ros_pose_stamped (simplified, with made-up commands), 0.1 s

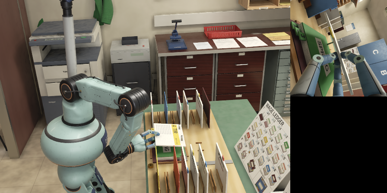R 372 -39 105, 87 49 1, 38 -68 63, 1, tips 0 -7 145, 8 7 147, -7 0 145. Base. Camera 309 -1528 1058, 1 90 -44, 100 -4 -5
pose: {position: {x: 0.3719, y: -0.0386, z: 0.1052}, orientation: {x: 0.584, y: 0.395, z: 0.706, w: 0.060}}
gripper: {position: 0.0008}
thumb: {thumb_x: 0.0000, thumb_y: -0.0074, thumb_z: 0.1452}
index: {index_x: 0.0083, index_y: 0.0075, index_z: 0.1468}
middle: {middle_x: -0.0067, middle_y: -0.0001, middle_z: 0.1454}
base: {forward: 0.0000, left: 0.0000, turn_left: 0.000}

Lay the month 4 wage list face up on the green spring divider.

pose: {position: {x: 0.3727, y: -0.0382, z: 0.0861}, orientation: {x: 0.604, y: 0.395, z: 0.690, w: 0.047}}
gripper: {position: 0.0239}
thumb: {thumb_x: 0.0000, thumb_y: 0.0132, thumb_z: 0.1321}
index: {index_x: -0.0198, index_y: -0.0122, index_z: 0.1230}
middle: {middle_x: 0.0205, middle_y: -0.0114, middle_z: 0.1235}
base: {forward: -0.0002, left: -0.0002, turn_left: 0.000}
